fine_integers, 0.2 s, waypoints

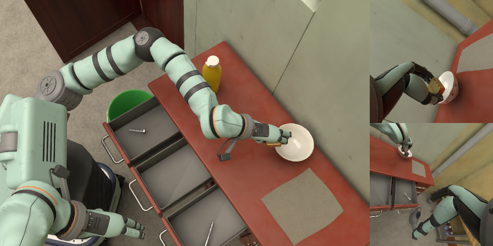R 471 -107 364, 0 0 -100, 100 0 0, 81, tips 13 -10 103, 18 89 104, 3 90 105. L 794 195 229, 39 20 -90, -91 -6 -41, 35, tips 11 -14 105, 17 -62 105, 3 -61 105. Camera 624 -141 1050, -8 38 -92, 98 20 -1
47127,-10669,36364,-22151,-22195,18,8060,1260,-1034,10330,1784,8898,10428,339,8962,10529,79438,19542,22864,-20117,18123,-2161,3477,1141,-1398,10470,1749,-6166,10538,346,-6104,10548

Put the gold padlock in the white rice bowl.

47104,-10677,36369,-22143,-22184,19,8060,1258,-1031,10331,1784,8895,10429,337,8960,10529,83726,21513,22162,-19332,18229,-3243,2026,1291,-3524,10036,1715,-4947,10259,361,-5417,10350
